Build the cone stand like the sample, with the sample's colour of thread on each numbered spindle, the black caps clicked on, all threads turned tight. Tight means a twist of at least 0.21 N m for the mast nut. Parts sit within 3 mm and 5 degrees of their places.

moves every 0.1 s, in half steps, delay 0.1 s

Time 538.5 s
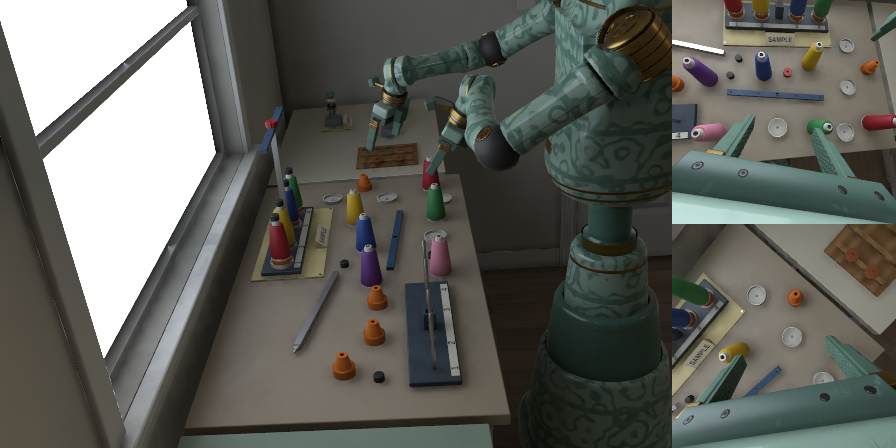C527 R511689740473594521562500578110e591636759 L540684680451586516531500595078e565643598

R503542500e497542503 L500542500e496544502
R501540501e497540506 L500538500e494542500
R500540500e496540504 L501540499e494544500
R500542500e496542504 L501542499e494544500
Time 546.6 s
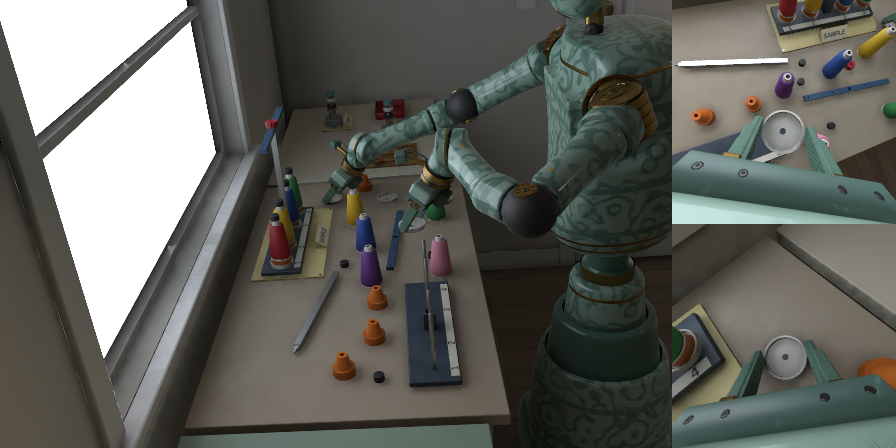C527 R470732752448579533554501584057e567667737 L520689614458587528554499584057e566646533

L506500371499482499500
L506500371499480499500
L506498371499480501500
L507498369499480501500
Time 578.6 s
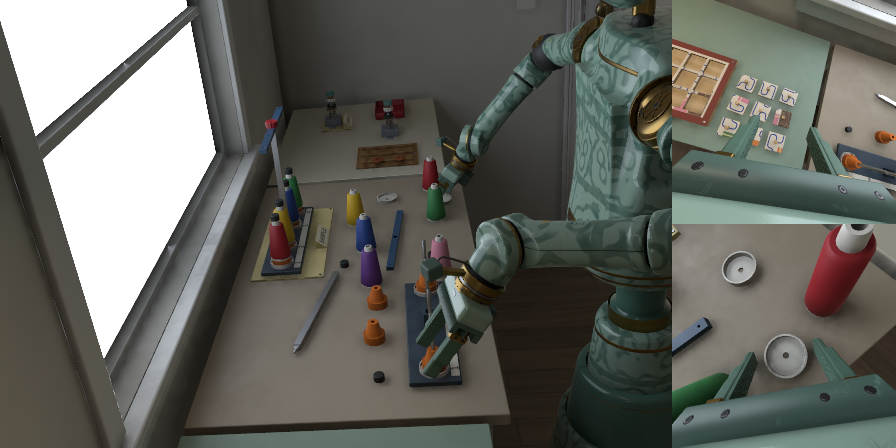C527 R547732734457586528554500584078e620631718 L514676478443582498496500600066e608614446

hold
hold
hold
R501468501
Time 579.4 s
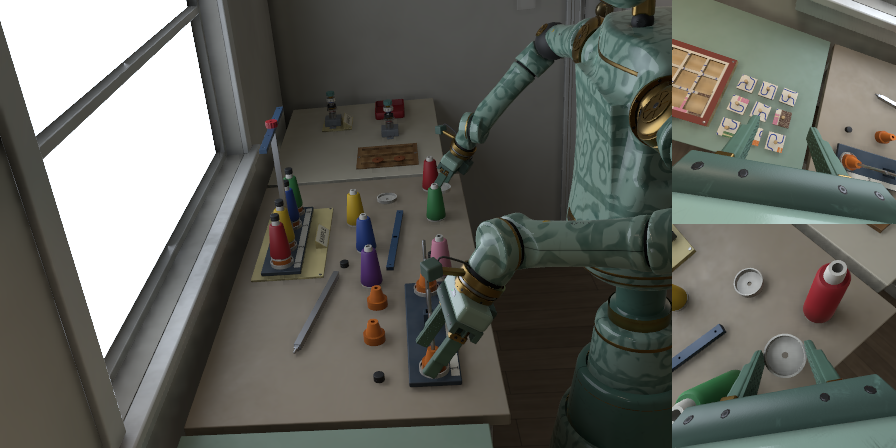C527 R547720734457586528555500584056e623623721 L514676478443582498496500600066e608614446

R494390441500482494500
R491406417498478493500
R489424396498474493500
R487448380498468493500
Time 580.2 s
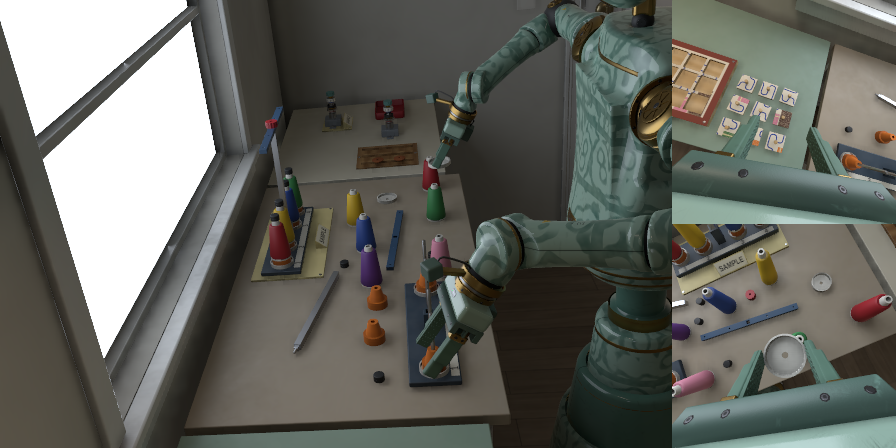C527 R543689697457589512522497598056e626613722 L514676478443582498496500600066e608614446

R487500365497462495500e438562485
R487502365497464495500e428562478
R486500366498464496500e422562470
R487500365497462497500
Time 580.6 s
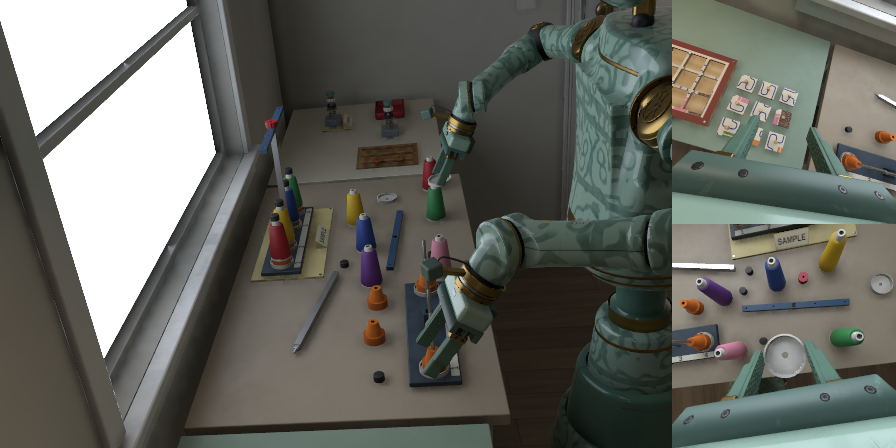C527 R540690669459591500495498600056e614626719 L514676478443582498496500600066e608614446

R489500366496462499500
R487500368496464502500
R487498368497464503500
R487498368496464504500
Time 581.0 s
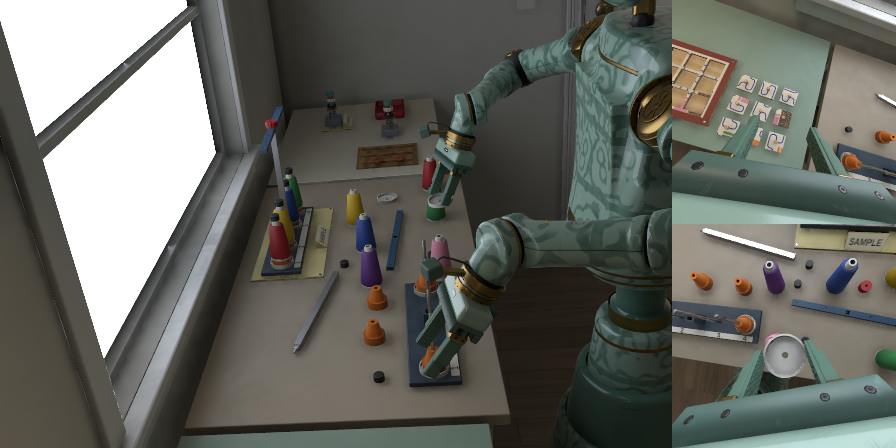C527 R538690641462591487469500595056e597639709 L514676478443582498496500600066e608614446

R489500366496462504500
R489500366496460504500
R490498367496460504500
R489500369495460506500
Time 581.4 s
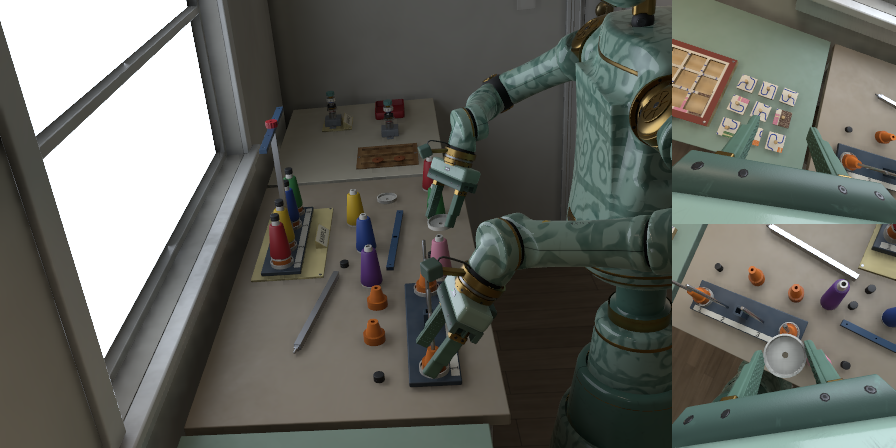C527 R535690613465590475444501583056e581648693 L514676478443582498496500600066e608614446

R490502367495460506500
R489504372493464507500
R491504379493470507500
R492504404495478506500e479518425
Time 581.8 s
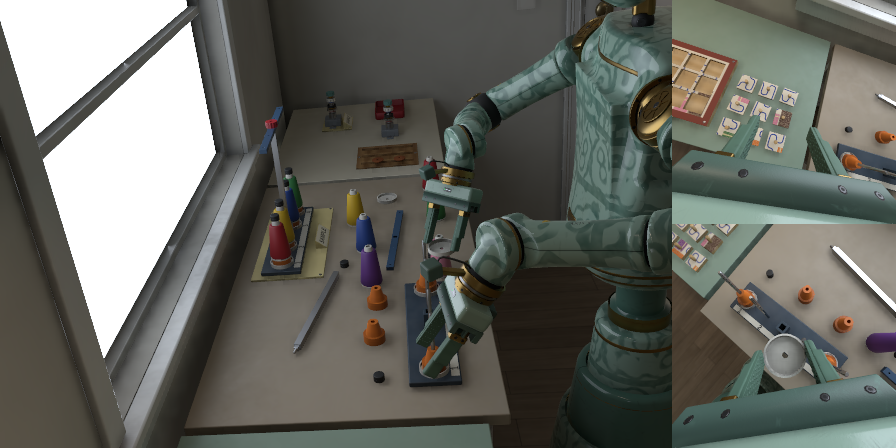C527 R532691585470588463423501564056e569652674 L514676478443582498496500600066e608614446

R494502432496484504500
R497502468
R498500493
hold
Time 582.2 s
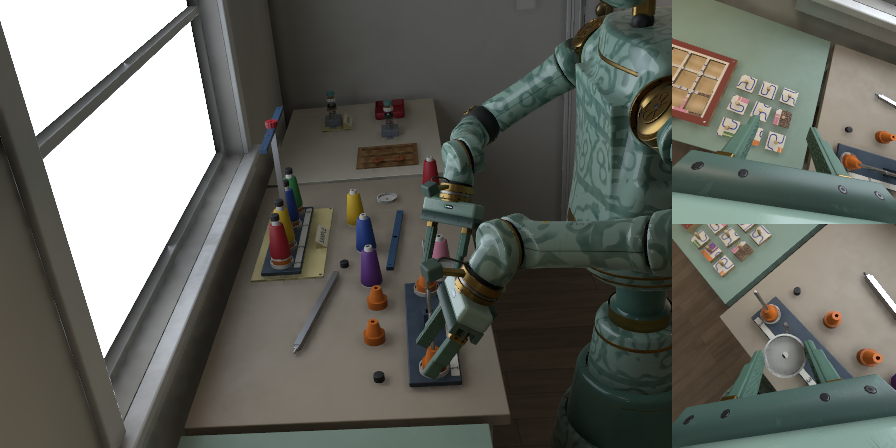C527 R531691570472586457416500554056e566654662 L514676478443582498496500600066e608614446

hold
hold
hold
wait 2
R482500478
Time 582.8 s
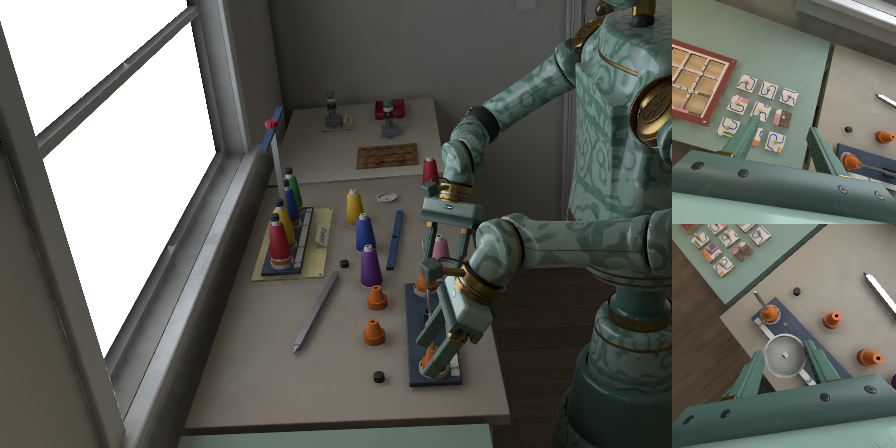C527 R531691570472586457416500554056e566654662 L514676478443582498496500600066e608614446

R464502459
R461502454
R465504461
R479508478
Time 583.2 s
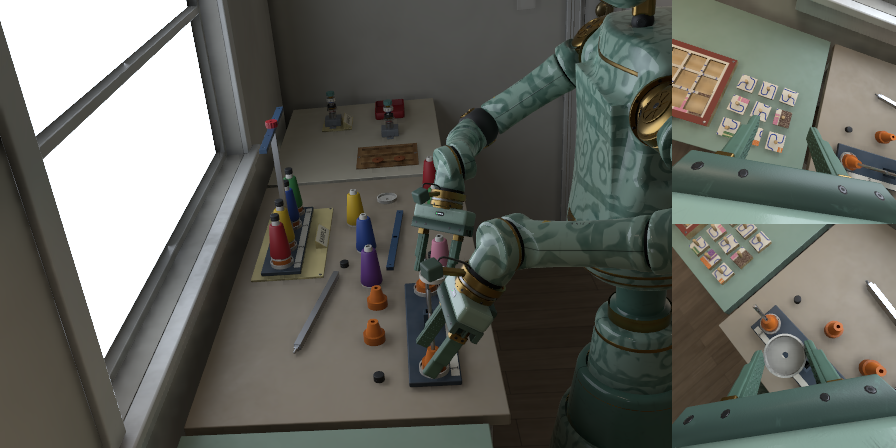C527 R525692564473586457416500554056e563653655 L514676478443582498496500600066e608614446

R491516495499500501500
R500522500
R501526501
R501536501
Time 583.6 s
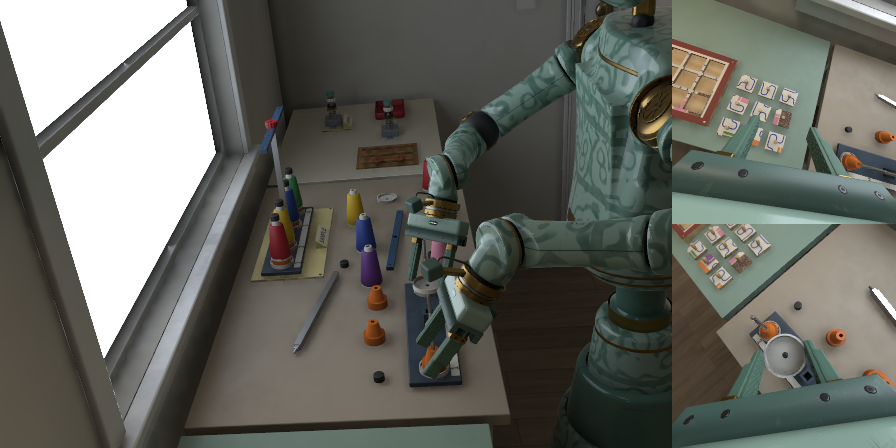C527 R523695561472586457416500554056e563654652 L514676478443582498496500600066e608614446

R501548501
R500564500
R500578500
R500586500
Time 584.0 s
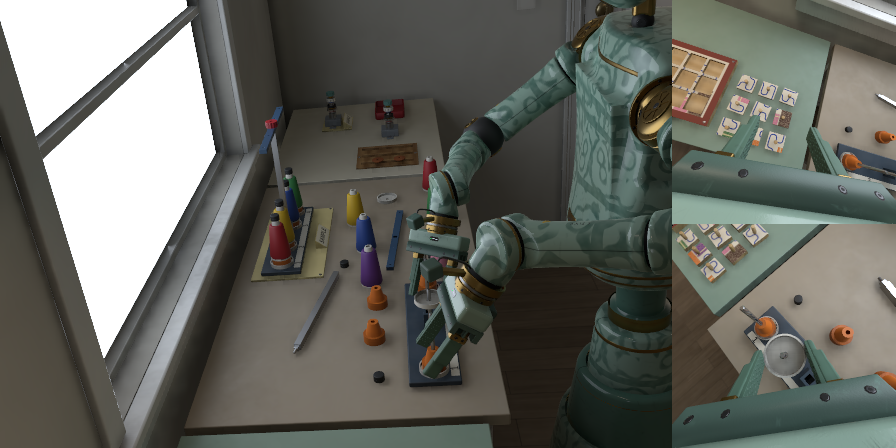C527 R523705561472586457416500554056e566658651 L514676478443582498496500600066e608614446

R500584500e527532484
R500572503
R500556503
R499540501
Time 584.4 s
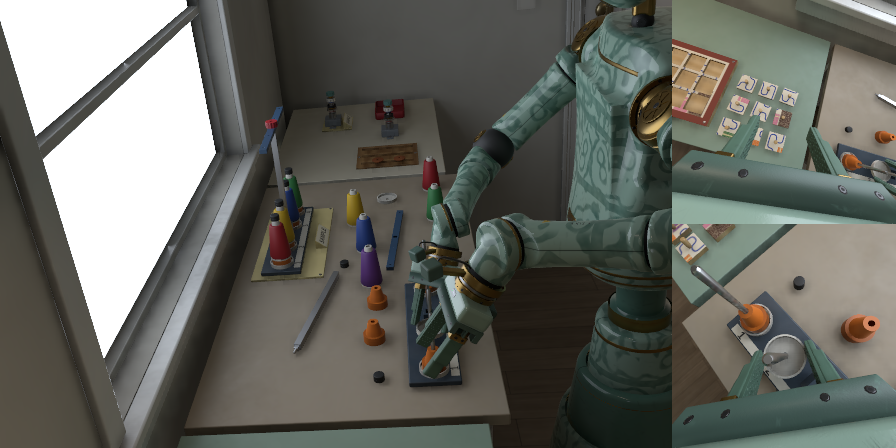C527 R523722561472586457416500554056e571664648 L514676478443582498496500600066e608614446

R499528501
R499514501500500500500
hold
hold
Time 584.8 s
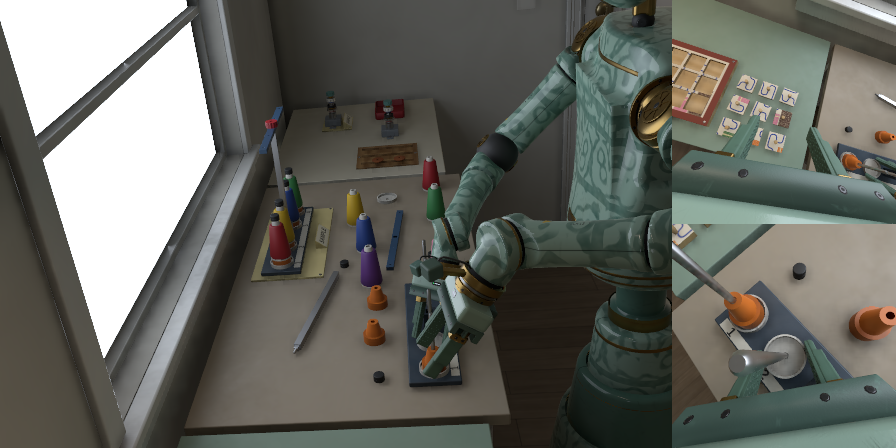C527 R523729561472586456416501554055e572666646 L514676478443582498496500600066e608614446

R499500501500500500510
R499500501500500500509
R500500500
hold
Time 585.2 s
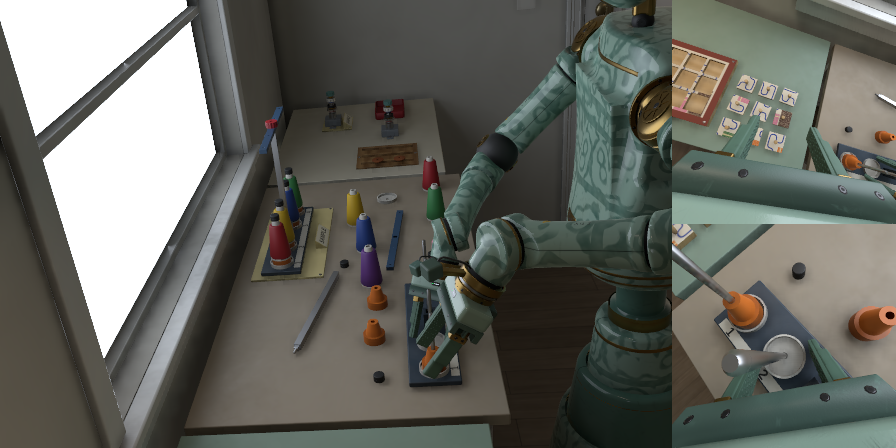C527 R522729561473586456416501554064e572665646 L514676478443582498496500600066e608614446

R503494500 L500500506
R503468500 L496508529
R501438501 L489518557
R502406504 L482530589500498497500
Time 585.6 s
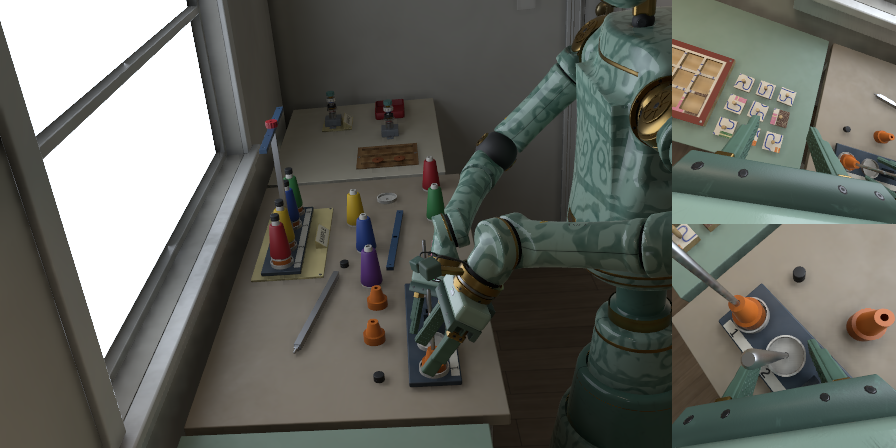C527 R523722561472586456416501554064e571664648 L513678484443582498496500600066e605618447

R508388512501502499500 L479536610
R519384530503512500500e481472539 L478538617500498497500
R530392551506524500503 L478540620
R532410578507532498500 L478540620500498497500
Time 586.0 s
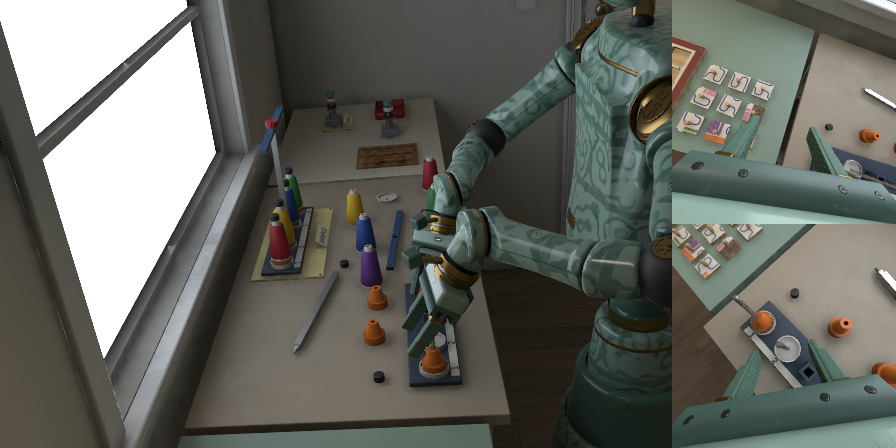C527 R525702565470586459419500559064e568659654 L509685504444583497495500600066e593631453

R524428599507536498500 L478538620
R505456617506540503500 L478538620
R486480627504544504500e525488579 L478538620501498499500
R475494633504546504500e534492579 L478540620500498497500
